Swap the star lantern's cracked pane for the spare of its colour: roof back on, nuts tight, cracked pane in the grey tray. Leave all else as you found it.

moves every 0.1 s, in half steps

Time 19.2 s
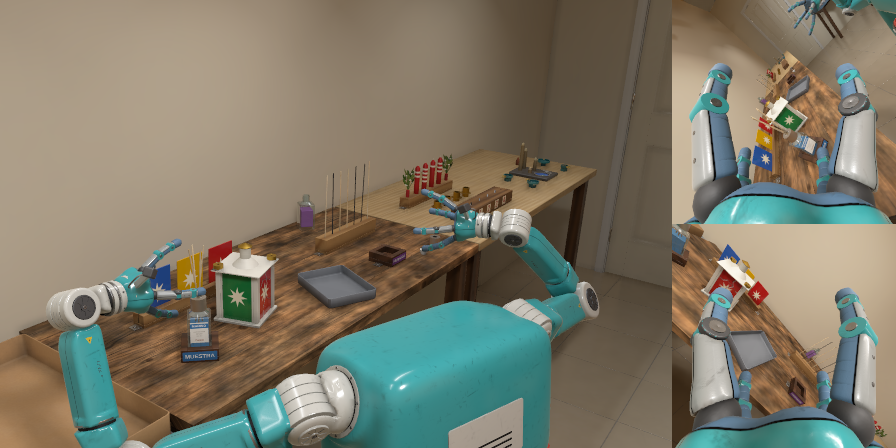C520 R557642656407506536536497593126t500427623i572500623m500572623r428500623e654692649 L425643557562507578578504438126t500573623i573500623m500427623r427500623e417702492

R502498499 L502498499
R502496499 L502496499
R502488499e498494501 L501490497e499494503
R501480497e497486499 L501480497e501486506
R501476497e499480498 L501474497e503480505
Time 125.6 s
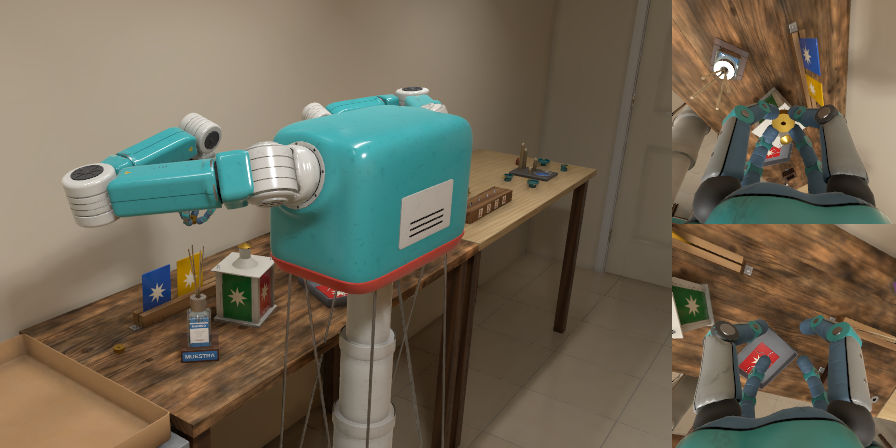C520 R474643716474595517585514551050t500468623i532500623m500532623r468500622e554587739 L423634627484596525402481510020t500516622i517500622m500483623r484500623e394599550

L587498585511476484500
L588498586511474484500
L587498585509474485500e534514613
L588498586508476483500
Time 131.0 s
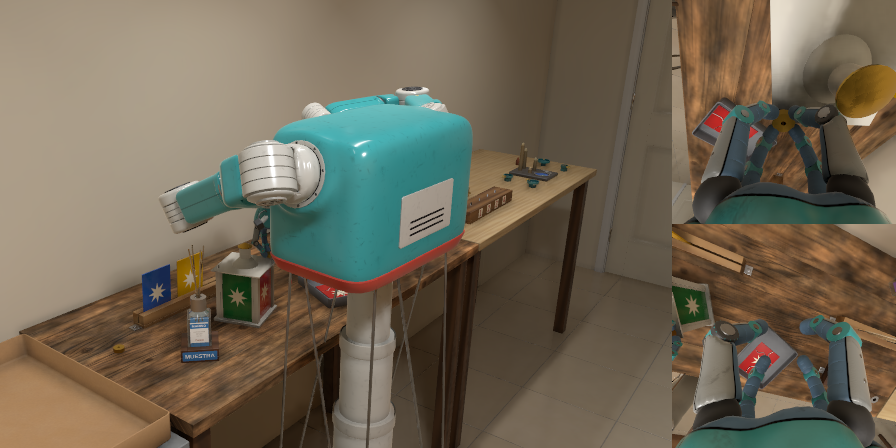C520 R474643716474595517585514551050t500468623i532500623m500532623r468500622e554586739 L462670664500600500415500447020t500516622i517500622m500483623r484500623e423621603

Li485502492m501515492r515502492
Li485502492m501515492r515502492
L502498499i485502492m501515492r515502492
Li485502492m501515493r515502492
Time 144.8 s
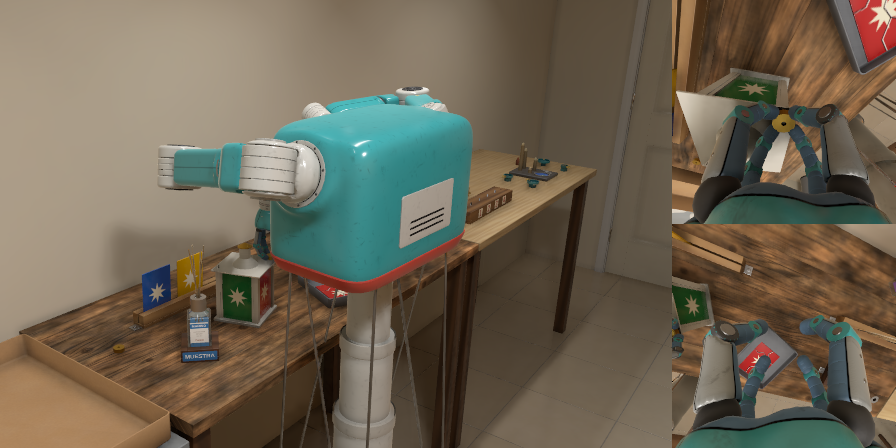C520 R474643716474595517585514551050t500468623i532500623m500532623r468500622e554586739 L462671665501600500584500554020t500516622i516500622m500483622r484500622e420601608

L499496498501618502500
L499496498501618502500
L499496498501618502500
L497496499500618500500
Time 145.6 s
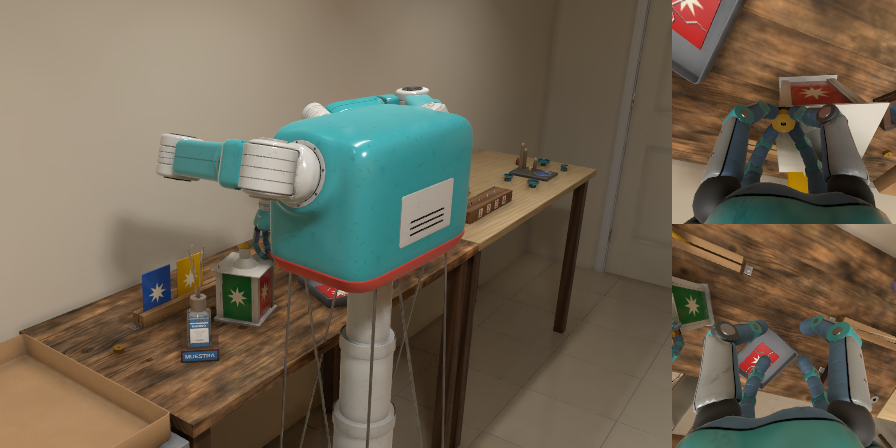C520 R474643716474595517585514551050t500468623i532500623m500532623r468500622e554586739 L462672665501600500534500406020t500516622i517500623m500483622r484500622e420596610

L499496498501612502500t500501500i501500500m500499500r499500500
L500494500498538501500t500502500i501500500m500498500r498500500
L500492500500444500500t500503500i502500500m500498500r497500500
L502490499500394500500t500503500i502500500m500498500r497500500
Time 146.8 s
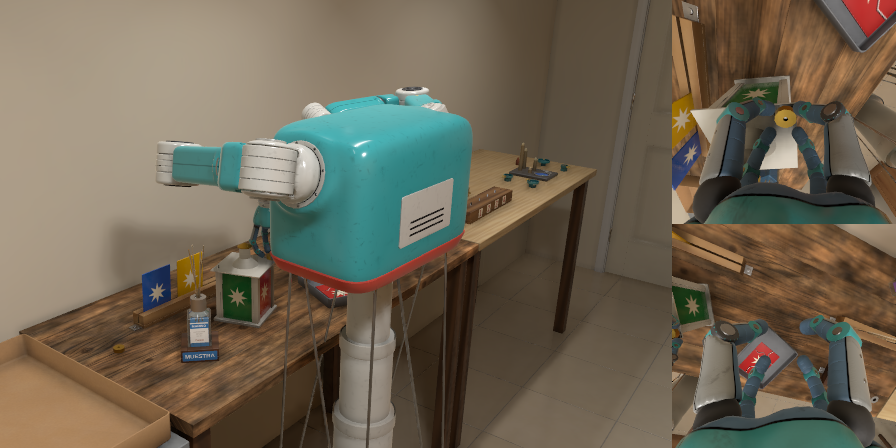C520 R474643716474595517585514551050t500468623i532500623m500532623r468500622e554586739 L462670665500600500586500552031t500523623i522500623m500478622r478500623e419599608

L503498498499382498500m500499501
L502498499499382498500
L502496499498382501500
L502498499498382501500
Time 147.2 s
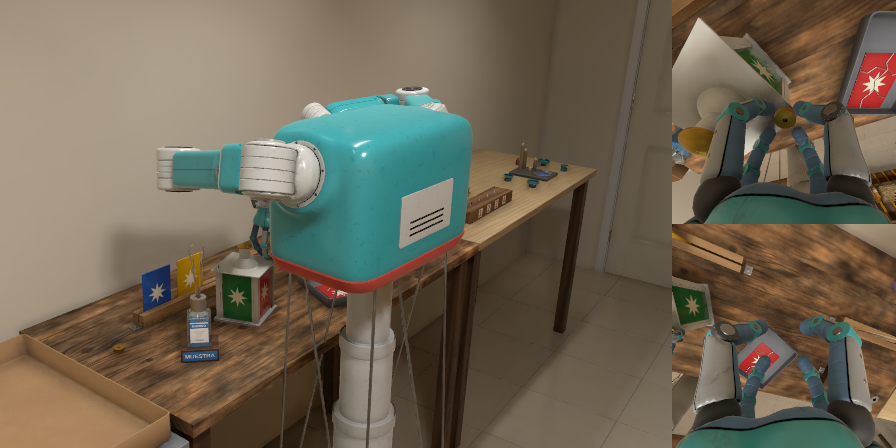C520 R474643716474595517585514551050t500468623i532500623m500532623r468500622e554586739 L462670665500600500513500599033t500523623i522500623m500477623r478500623e419601608

L502498499500382500500
L502498499500382500500
L502498499499380498500e502526492
L502496499499382498500
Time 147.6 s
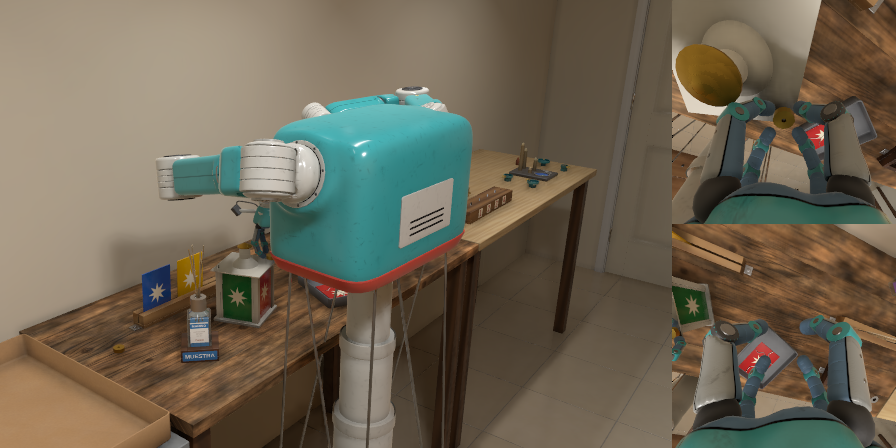C520 R474643716474595517585514551050t500468623i532500623m500532623r468500622e554586739 L462670665501600500430501572033t500523623i522500623m500477624r478500623e419606607

L502498499500382500500
L502500499500382500500
L502504499500382500500t500497500i498500500m500503500r502500500
L502504499500382500500t500494500i495500500m500506500r505500500
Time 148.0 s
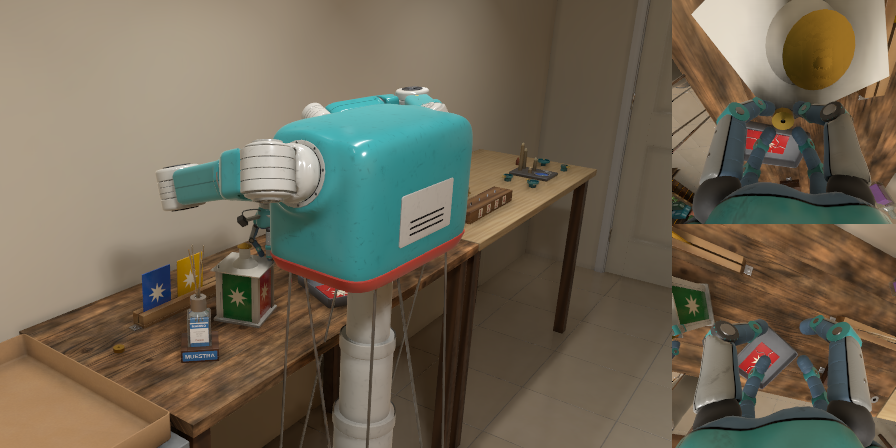C520 R474643716474595517585514551050t500468623i532500623m500532623r468500622e554586739 L462671665500600500400500490031t500522623i522500623m500478624r478500623e420611605

L502504499499386498500
L502502499499424498500t500495500i495500500m500506500r505500500
L502500499500470500500t500498499i497500499m500504498r503500499
Lt500494497i491500496m500510495r508500496
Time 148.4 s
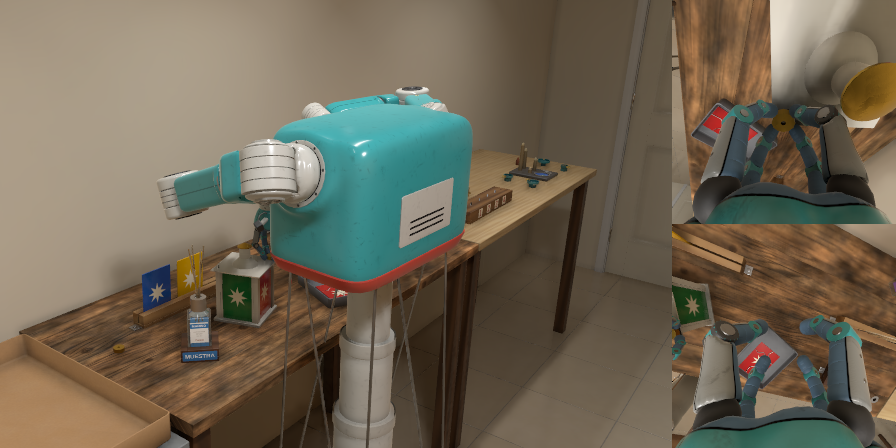C520 R474643716474595517585514551050t500468623i532500623m500532623r468500622e554586739 L462671665500600500415500447022t500517624i518500623m500482624r482500623e421614604

Lt500491495i487500493m500514492r512500493
L500498500500504500500m500513493
L500498500500540500500r511500495
L499496498501586502500m500512494r510500495
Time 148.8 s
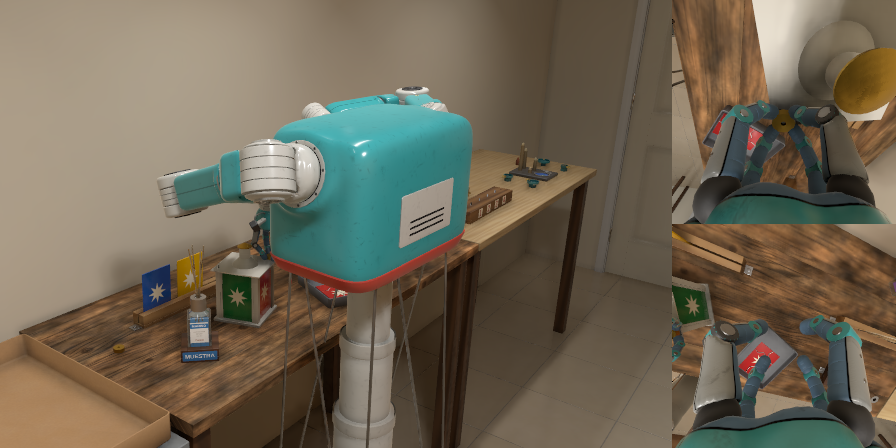C520 R474643716474595517585514551050t500468623i532500623m500532623r468500622e554586739 L462672665501600500406501467020t500516623i517500622m500483622r484500622e421614605

L499496498501612502500
L502498499501618502500t500491496i488500494m500514494r512500495
L501498497501618502500t500490495i486500493m500516492r513500493
L499496498500618500500t500492496i489500495m500513494r511500495
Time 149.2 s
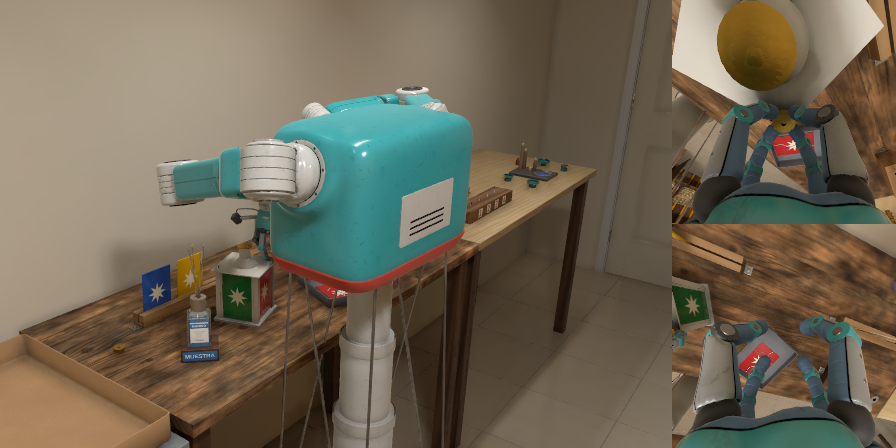C520 R474643716474595517585514551050t500468623i532500623m500532623r468500622e554586739 L462672665500600500415500552020t500516623i517500622m500483623r483500622e420608606

L499496498500618500500i488500494r512500494
L499498498501618502500t500490495i486500493m500515492r514500493
L499498498501618502500t500489494i484500492m500517491r516500492
L499498498501618502500t500488493i484500491m500518490r517500491
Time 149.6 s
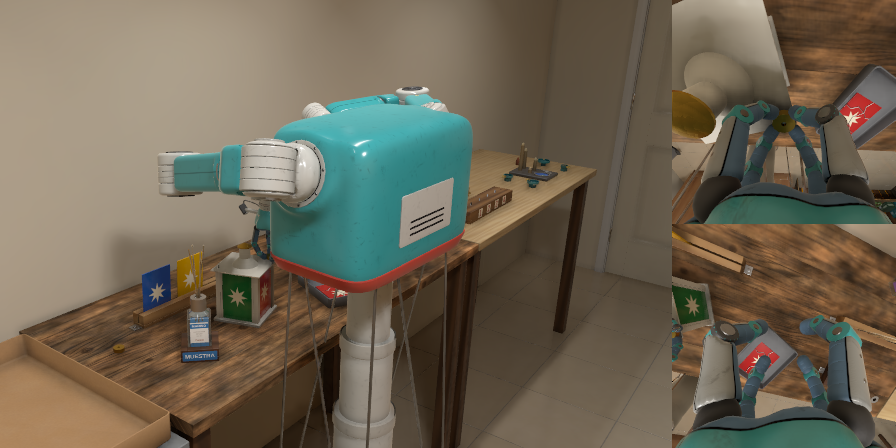C520 R474643716474595517585514551050t500468623i532500623m500532623r468500622e554586739 L462672665500600500488500599020t500516622i516500622m500483622r483500622e420604607

L499496498501618502500
L499496498501618502500t500488494
L499496498500618500500
L499496498500618500500
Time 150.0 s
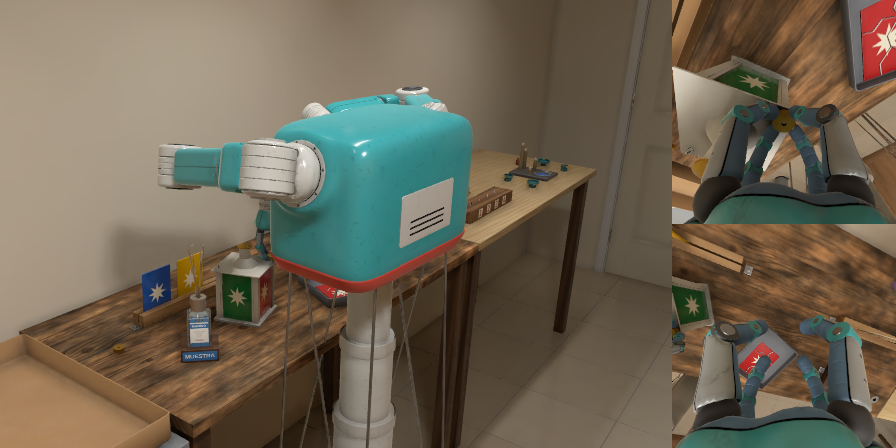C520 R474643716474595517585514551050t500468623i532500623m500532623r468500622e554586739 L462672665500600499570500572020t500516622i516500622m500484622r484500622e420600609

L499498498503618501500
L499496498503618501500
L499496498501618502500
L499498498501618502500m500517492r516500492
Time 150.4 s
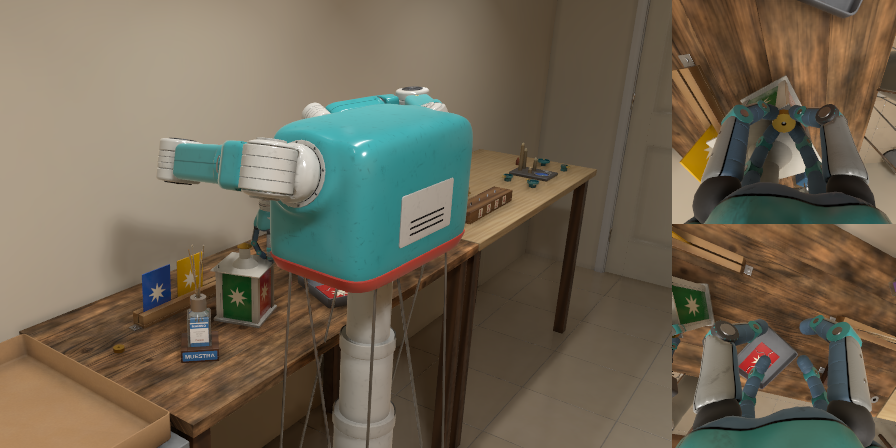C520 R474643716474595517585514551050t500468623i532500623m500532623r468500622e554586739 L462672665500600500600500490020t500516622i517500622m500484622r484500622e420598609

L499498498500618500500
L499496498500618500500
L499498498501618502500
L499498498501618502500
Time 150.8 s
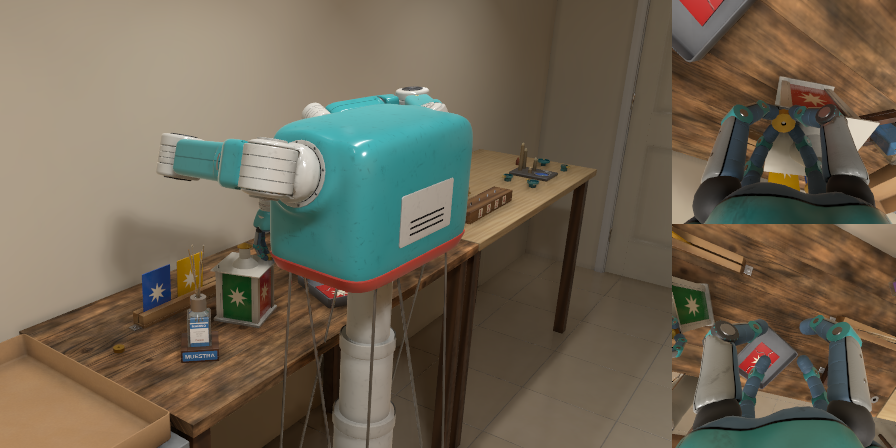C520 R474643716474595517585514551050t500468623i532500623m500532623r468500622e554586739 L462672665500600500555500416020t500516622i517500622m500484623r484500622e420595610

L499496498501620502500
L499498498500616500500
L499498498500580500500
hold
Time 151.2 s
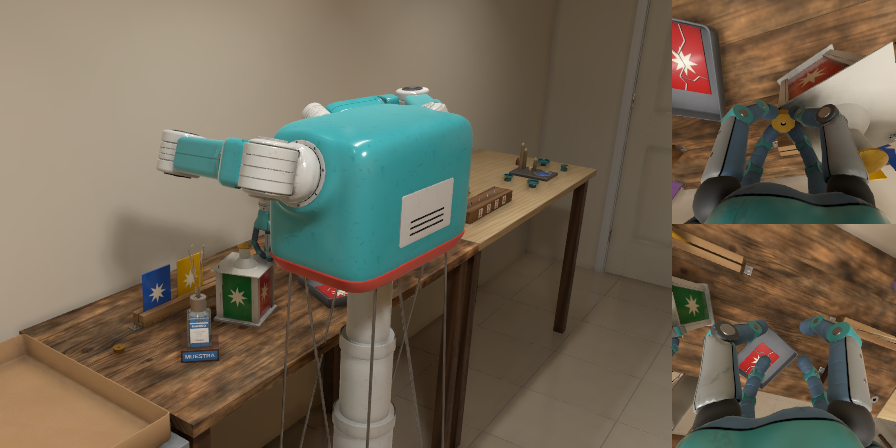C520 R474643716474595517585514551050t500468623i532500623m500532623r468500622e554586739 L462672665500600500490500400020t500516622i517500622m500483623r484500622e420594610

L502498499500492500500
L502498499500488500500
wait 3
Lt500490495i487501494m500513493r512501494
Lt500497498i495500498m500505498r504500498
Lt500501500i501500500m500499500r499500500
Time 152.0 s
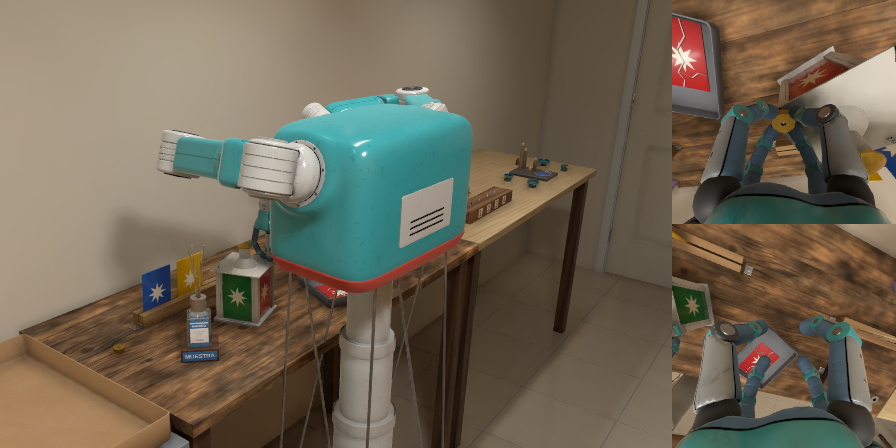C520 R474643716474595517585514551050t500468623i532500623m500532623r468500622e554586739 L462672665500600500496500400020t500517622i517500622m500483623r484500622e420594610

Lt500502500i502500500m500498500r498500500
Lt500503500i503500500m500497500r497500500
hold
Lt500502500i502500500m500498500
Lt500502500i501500500m500498500r498500500
L502496499m500498500
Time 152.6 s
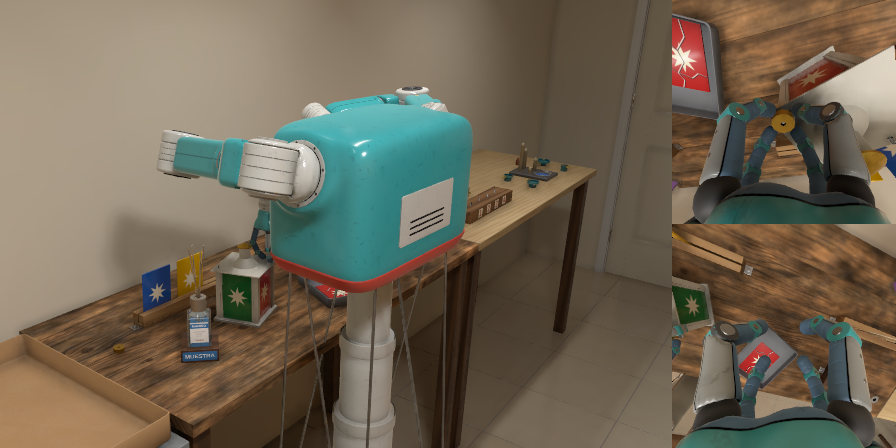C520 R474643716474595517585514551050t500468623i532500623m500532623r468500622e554586739 L462672665500600500495500400028t500521623i521500622m500479623r480500622e420594610

L502490499i501500500r498500500
L502480499t500501501i501500501r498500501
L501462497m500499500
L498444497500498500500
